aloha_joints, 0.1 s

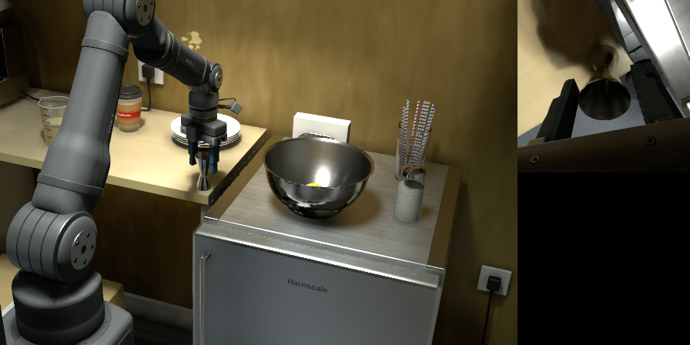R joints 3 38 83 0 59 17, 584 -31 915, 0 0 -100, -35 -94 0, 56. Camera -786 -619 1652, 85 27 -45, 33 -94 4
[0.057, 0.668, 1.440, 0.003, 1.032, 0.298, 0.50]

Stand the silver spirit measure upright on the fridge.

[0.057, 0.668, 1.440, 0.003, 1.032, 0.298, 0.25]
